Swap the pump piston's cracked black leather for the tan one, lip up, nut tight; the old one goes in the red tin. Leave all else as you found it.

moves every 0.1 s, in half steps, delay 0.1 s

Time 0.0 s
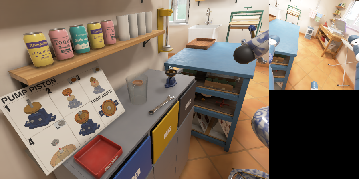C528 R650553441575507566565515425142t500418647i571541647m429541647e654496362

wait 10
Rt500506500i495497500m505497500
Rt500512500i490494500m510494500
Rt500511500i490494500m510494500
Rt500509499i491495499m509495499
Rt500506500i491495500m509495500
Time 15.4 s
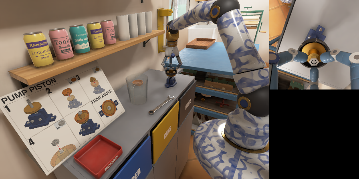C528 R552594484500600500429500570028t500478633i519511632m481511632e582509411

R500500500498610501500
R501500502498610501500
R501500502500610503500
R502500499500610503500
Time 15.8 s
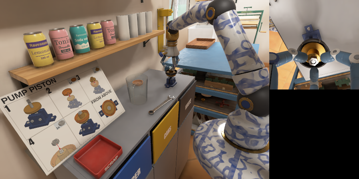C528 R552594484500600500501500600028t500478633i519511632m481511632e578510409

R502500499500610503500
R500500500498610501500
R500498500498610501500
R500500497500610500500
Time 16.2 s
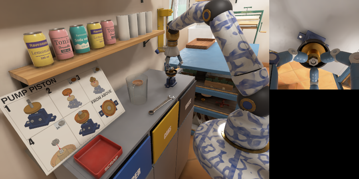C528 R552594484500600499573500568028t500478633i519511632m481511632e575510408

R500500497501610502500
R500500497500610503500
R500498500500610503500t500504500i498499500m502499500e488502497
R500500500498610501500t500506500i496498500m504497500
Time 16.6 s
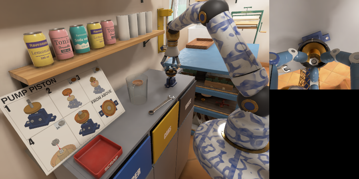C528 R552594483500600500600500495028t500478633i519511632m481511632e571510406

R499500498498602501500
R499500498500566500500t500504500i496498500m504497500
Rt500504500i496498500m504498500
R500500500500504500500i496498500m504498500
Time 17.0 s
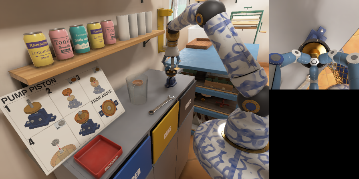C528 R552594483500600500580500440017t500484633i515509632m485508633e568511405

R500500500500492500500t500503497i495497496m506497496
R500500500500454500500t500509492i487492489m513493489
R501500502502414499500t500513489i482489484m518490484
R501498502502394499500
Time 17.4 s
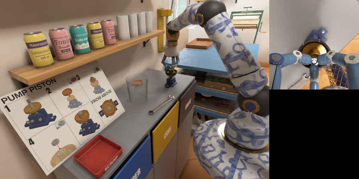C528 R552594483500600500591500458012t500486631i512507631m488507631e568511405

R501498502500390497500t500513490i481489483m518489484
R501498502500390497500
R501498502502390499500t500513491i482490484m517490485
R500498503502390499500t500512491
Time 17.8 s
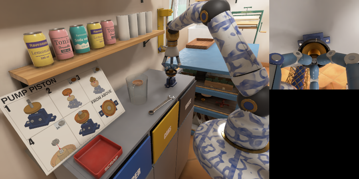C528 R552594483500600500593500536012t500486631i512507631m489507631e572510407

R500498503502390499500
R500498503500388497500i483490485m516490486
R500498503500388497500
R498498504500390497500
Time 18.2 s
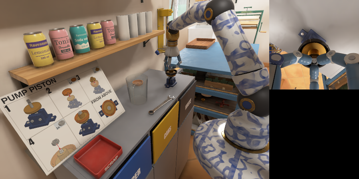C528 R552594483500600500538500592012t500486631i512507631m489507631e576509408

R498498504502390499500
R498500501502390499500
R498500501499390498500
R498500501499390498500t500512492i484491486m515491486
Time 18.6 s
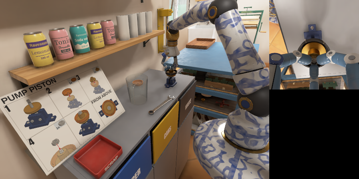C528 R552594484500600500460500592012t500486631i512507631m489507631e580509409

R497500500502390499500
R497500500502390499500
R497500500500390497500e524504511
R499500498500390497500
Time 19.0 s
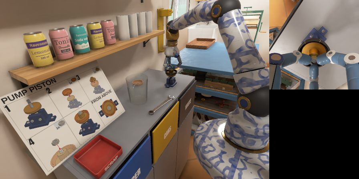C528 R552593484500600500406500535012t500486631i512507631m489506631e583509411

R499500498500390497500
R499500498499390498500
R500500497499388498500
R500500497502388499500t500511492m514491487
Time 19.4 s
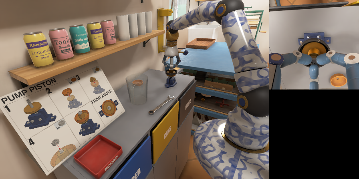C528 R552593484500600500410500457012t500486631i512507631m489506631e588510413

R502500499502390499500
R502502499499390498500
R502502499499398498500t500509494i488493490m511493491
R502502499500434500500t500503498i496498497m504497497
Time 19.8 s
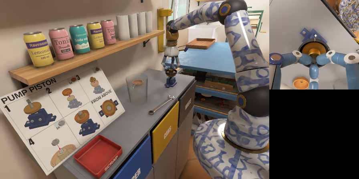C528 R552593483500600500469500405012t500486631i512507631m488506631e592511415

Rt500499500i501500500m499500500
R502502499502496499500t500498500i501501500m499501500
Rt500498500i502501500m498501500
Rt500497500i503502500m498502500
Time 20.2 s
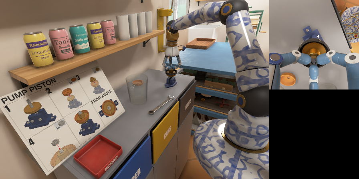C528 R552593483500600500489500401014t500484631i513507631m487506631e593511415

Rt500495500i505503500m494504500
Rt500495501i504503501m494504501
hold
R500498500498520501500i502501502
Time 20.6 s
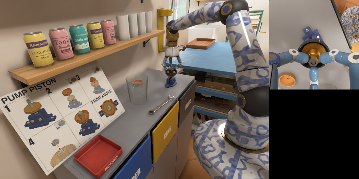C528 R552594483500600500488500401025t500479632i517510631m482510631e593511415

R498498501498562501500i501501501
R498498501501596502500m500500501
R497500500501610502500
R500500500500610503500
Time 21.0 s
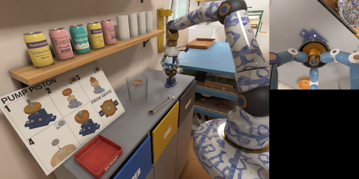C528 R552593483500600500443500418028t500478632i518511633m481511632e591511414

R498498501500610503500
R498498501498610501500
R500500500498610501500
R501500502500610503500
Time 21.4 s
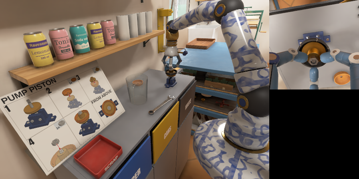C528 R551593483500600500401500485028t500478632i519511633m481511633e587510412

R501500502500610503500
R500500500498610501500
R500500500498610501500
R501498502500610503500
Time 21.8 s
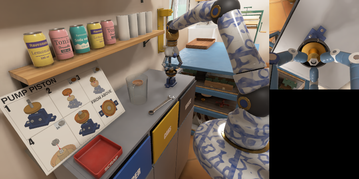C528 R551594484500600500420500560028t500478632i519511633m481511633e583510411

R501498502500610503500
R500500500498610501500
R500500500498610501500
R500500500500610500500
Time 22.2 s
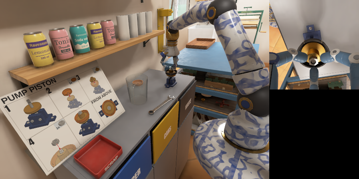C528 R552593484500600499488501599028t500478632i519511633m481511633e579509409

R502500499501610502500
R502500499500610503500
R503498500500610503500
R500500500498610501500
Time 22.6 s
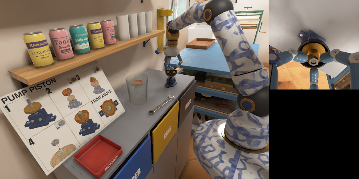C528 R552593484500600500564500577028t500478632i519511633m481511633e575509408

R499500498498610501500
R500500497498610501500e488500494
R502500499501610502500
R502500499501612502500t500505500i496497500m504498500
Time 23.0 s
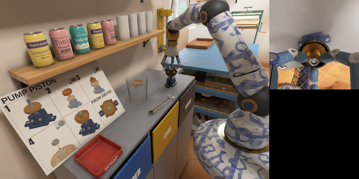C528 R552593484500600500600500508028t500478632i519511633m481511633e572510407

R499498498498610501500
R499498498498590501500t500505500i496497500m504498500
R500500500500548500500t500504500i496498500m504497500
R500500500500514500500t500503500i496498500m504497500
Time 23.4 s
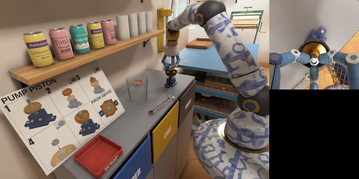C528 R552593483500600500581500442018t500483632i515508633m485509633e568510405

Rt500501500i499500500m501499500
R500500500500480500500t500503497i494497495m506497495
R500500500502438499500t500509493i487492489m513493489
R500500500502404499500t500514490i481489483m519490484
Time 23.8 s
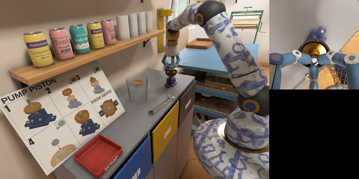C528 R552593483500600500586500449012t500485632i512507632m488507632e568511405

R501500502500390497500t500513491
R501498502500388497500i481489483
R501500502502390499500i480489483m518489484
R501500502502390499500i481489483
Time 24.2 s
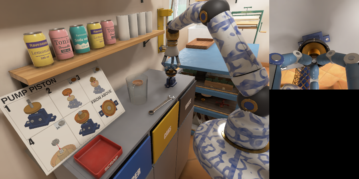C528 R552593483500600500597500525012t500486631i512507632m488507631e571510406

R500500503500390497500t500512491i481490484m517490485
R500500503500390497500t500512492i482490485m516490486
R500500503500390500500t500511492
R500500503500390500500i483490485
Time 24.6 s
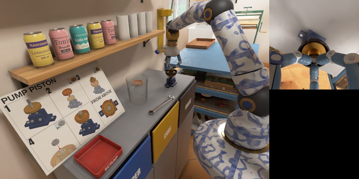C528 R552593483500600500549500587012t500486631i512507632m488507631e575509408

R500500503500390497500m515490487
R498500501500390497500
R498500501500388497500
R498500501502388499500
